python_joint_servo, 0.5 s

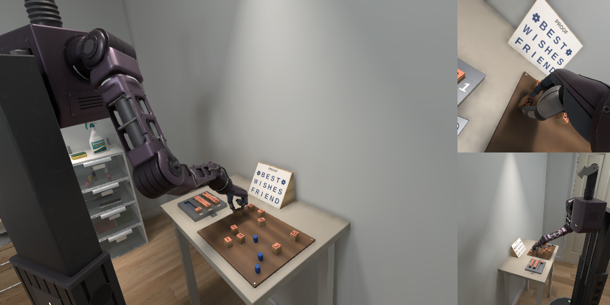R joints -21 28 -5 96 -9 -49 62, 323 -335 28, 0 0 -100, 80 -60 0, 10, tips 13 23 105, 13 56 106, 6 36 62, -8 34 55, -18 33 50. Torso joints 893. Base. Camera -355 -658 491, 85 42 -30, 41 -91 -11
arm.servo_j([-0.364, 0.488, -0.087, 1.673, -0.151, -0.862, 1.081])
arm.gripper.move(0.010)
arm.move_thumb(0.013, 0.023, 0.105)
arm.move_index(0.013, 0.056, 0.106)
arm.move_middle(0.006, 0.036, 0.062)
arm.move_ring(-0.008, 0.034, 0.055)
arm.move_little(-0.018, 0.033, 0.050)
torso.move(0.893)
base.move(0.000, 0.000, 0.000)

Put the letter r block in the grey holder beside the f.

arm.servo_j([-0.355, 0.479, -0.090, 1.645, -0.161, -0.843, 1.083])
arm.gripper.move(0.000)
arm.move_thumb(0.014, 0.036, 0.100)
arm.move_index(0.015, 0.042, 0.101)
arm.move_middle(0.006, 0.036, 0.059)
arm.move_ring(-0.008, 0.034, 0.053)
arm.move_little(-0.017, 0.033, 0.048)
